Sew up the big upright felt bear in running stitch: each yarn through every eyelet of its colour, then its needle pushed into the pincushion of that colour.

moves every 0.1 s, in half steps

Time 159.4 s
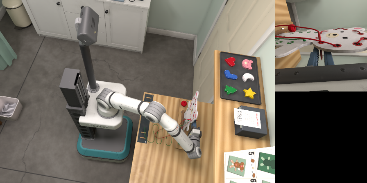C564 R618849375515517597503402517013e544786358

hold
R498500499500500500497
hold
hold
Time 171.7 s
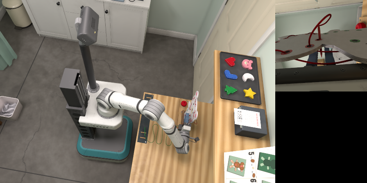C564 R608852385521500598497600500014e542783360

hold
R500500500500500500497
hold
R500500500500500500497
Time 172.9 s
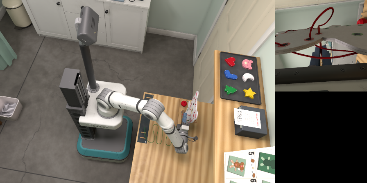C564 R604852386516500599499600500006e542782360

R455496513499486497500
R453494509
R462486499500500500500
R479476491500504500500
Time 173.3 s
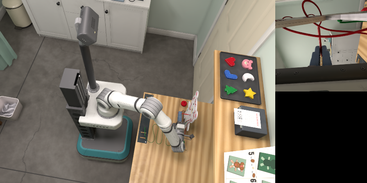C564 R595850387513500599500600500005e539779361

R501478488500504500500
R518484488
R530494491500502500500
R533498493
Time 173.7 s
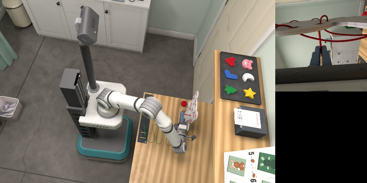C564 R599847385515500599500600500005e538778361

R533500493
R536500493
R538500494
R535500494
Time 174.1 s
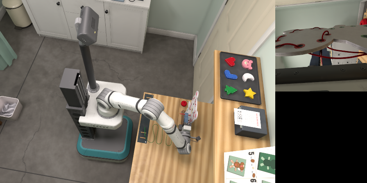C564 R607847383515500599500600500005e541781360

R529500496
R522500496
R514498497
hold
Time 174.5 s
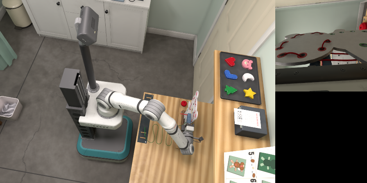C564 R610847383515500599500600500005e543784360

hold
R503500499
hold
hold
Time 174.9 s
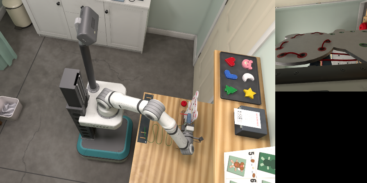C564 R610847383515500599500600500005e543784360

hold
hold
hold
hold
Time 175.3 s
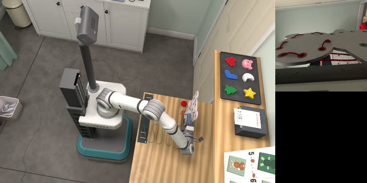C564 R610847383515500599500600500005e543784360

hold
hold
hold
hold
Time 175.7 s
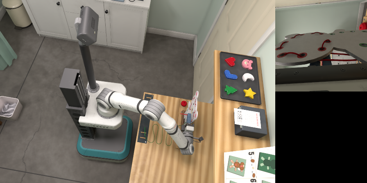C564 R610847383515500599500600500005e543784360

hold
hold
R493500500500500500490
R479498503498500499500
R456494504491494492500
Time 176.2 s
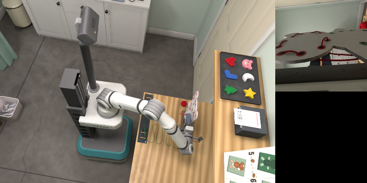C564 R608847383515500599500600500005e542783360

R436486503483486482500
R427478497468472469500
R426470492454460457500
R427464487446454447500
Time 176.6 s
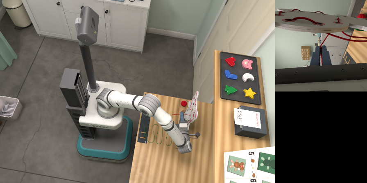C564 R594843382500520598523595480005e534772364

R426464482446450447500
R422466470457452460500
R422470458469454474500
R421472450477454484500
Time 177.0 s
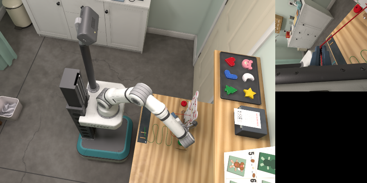C564 R578836376480552583559574468005e522760372

R420472447479456488500
R416468446479458488500
R411462446479460491500
R405456444476464493500
